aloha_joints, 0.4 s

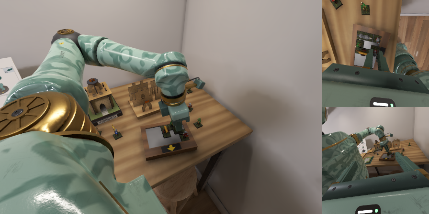R joints 34 44 -6 125 -73 86 -62, 352 -135 1144, -18 98 -7, 98 17 -12, 110. L joints 105 79 -99 140 -127 96 11, 360 291 955, 15 -6 -99, -37 -93 0, 14. Torso joints 292. Base. Head 55 43. Camera 132 67 1333, 42 59 -68, 81 -58 0
[1.832, 1.375, -1.724, 2.450, -2.213, 1.675, 0.196, 0.13, 0.587, 0.773, -0.102, 2.190, -1.277, 1.499, -1.090, 1.00, 0.292, 0.000, 0.000, 0.000, 0.951, 0.753]

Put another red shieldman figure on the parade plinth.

[1.757, 1.356, -1.766, 2.459, -2.320, 1.620, 0.262, 0.08, 0.587, 0.774, -0.101, 2.190, -1.277, 1.499, -1.090, 1.00, 0.292, 0.000, 0.000, 0.000, 0.951, 0.753]
